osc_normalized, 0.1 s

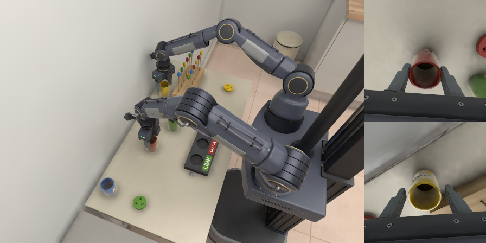R 654 -222 64, 0 0 -100, -42 -91 0, 70. L 578 112 64, 0 0 -100, 1 -100 0, 53. Base. Camera 252 635 1023, 19 -56 -80, -94 -35 2

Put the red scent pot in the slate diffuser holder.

[0.000, 0.000, 0.000, 0.000, 0.000, 0.000, -0.27, -0.032, -0.013, 0.047, 0.000, 0.000, 0.000, 0.11, 0.000, 0.000, 0.000]
